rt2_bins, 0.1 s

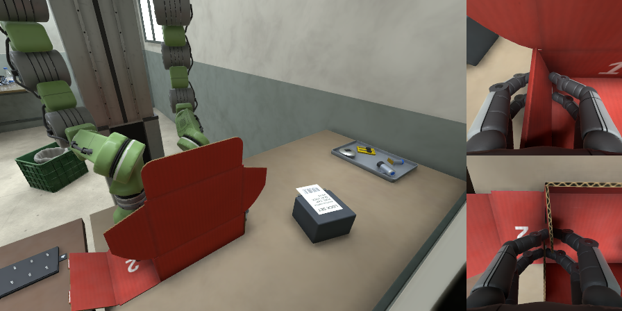R 496 -115 35, 1 1 -100, 1 100 1, 0, tips 18 2 143, 18 15 145, -18 6 141, -18 -7 141. L 549 106 30, 73 5 -68, -2 -100 -10, 18, tips 19 14 146, 18 -20 147, -18 -23 145, -18 21 144. Base. Camera 887 -160 488, -69 53 -50, 61 80 1

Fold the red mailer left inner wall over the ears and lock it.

0 128 128 128 128 128 128 255 128 128 128 128 128 128 128 128 128 128 128 128 127 128 130 126 129 129 211 128 128 128 128 128 128 128 128 128 128 129 128 128 128 128
